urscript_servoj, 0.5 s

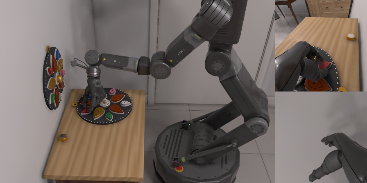R joints 87 36 -64 118 -158 73 -37, 549 -42 1312, 62 76 -19, 78 -61 11, 96, tips 15 -12 123, 21 106 124, 4 106 125, -13 107 122, -28 104 102. L joints 34 -1 9 62 -51 -102 136, 496 404 790, 29 36 -89, 77 -63 0, 14, tips 15 -26 124, 15 -65 125, 7 -45 62, -10 -42 56, -22 -41 51. Torso joints 335. Base. Camera 0 1349 1685, 21 -76 -61, -96 -27 0
servoj([1.5230, 0.6350, -1.1189, 2.0605, -2.7575, 1.2708, -0.6473]) # right
rq_move(0) # right
set_thumb([0.015, -0.012, 0.123]) # right
set_index([0.021, 0.106, 0.124]) # right
set_middle([0.004, 0.106, 0.125]) # right
set_ring([-0.013, 0.107, 0.122]) # right
set_little([-0.028, 0.104, 0.102]) # right
servoj([0.5921, -0.0184, 0.1572, 1.0862, -0.8842, -1.7728, 2.3696]) # left
rq_move(218) # left
set_thumb([0.015, -0.026, 0.124]) # left
set_index([0.015, -0.065, 0.125]) # left
set_middle([0.007, -0.045, 0.062]) # left
set_ring([-0.010, -0.042, 0.056]) # left
set_little([-0.022, -0.041, 0.051]) # left
set_torso([0.335])
set_base([0.000, 0.000, 0.0000])

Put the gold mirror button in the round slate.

servoj([1.5235, 0.6342, -1.1190, 2.0607, -2.7577, 1.2718, -0.6472]) # right
servoj([0.5127, 0.0863, 0.1512, 1.3377, -0.7723, -1.6938, 2.0101]) # left
rq_move(172) # left
set_thumb([0.015, -0.015, 0.124]) # left
set_index([0.015, -0.079, 0.125]) # left
set_middle([0.006, -0.044, 0.073]) # left
set_ring([-0.010, -0.040, 0.062]) # left
set_little([-0.021, -0.039, 0.056]) # left
